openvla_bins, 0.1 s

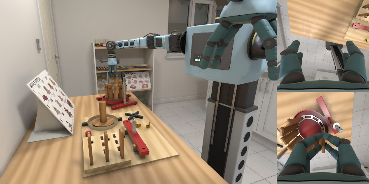R -191 -122 1278, 1 96 27, -10 -27 96, 0, tips 19 -7 130, 19 6 130, -19 12 131, -19 -10 132. L 194 -50 326, 0 96 28, -51 -24 82, 112, tips 19 66 131, 19 -66 131, -19 -66 131, -19 66 131. Base. Camera 1212, 0 -96 -28

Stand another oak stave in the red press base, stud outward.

128 128 128 128 127 128 0 128 128 128 128 128 128 128 128 128 128 128 128 128 128 128 128 128 128 255 128 128 128 128 128 128 128 128 128 128 128 128 128 128 128
